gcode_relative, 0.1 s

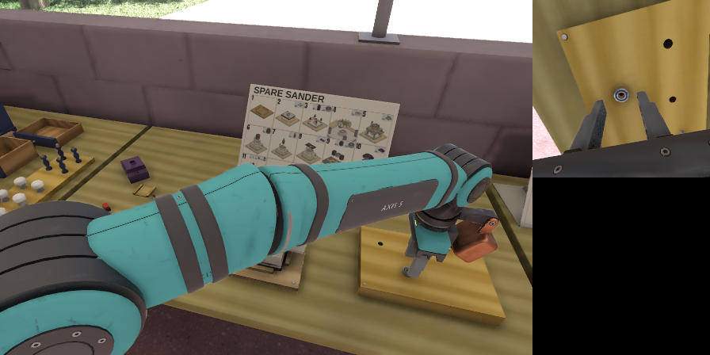R 635 -433 913, 0 0 -100, 99 17 0, 41. Camera 138 -315 1434, 73 32 -60, 41 -91 1

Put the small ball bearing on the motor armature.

G91 G1 X0.3 Y0.2 Z-5.0
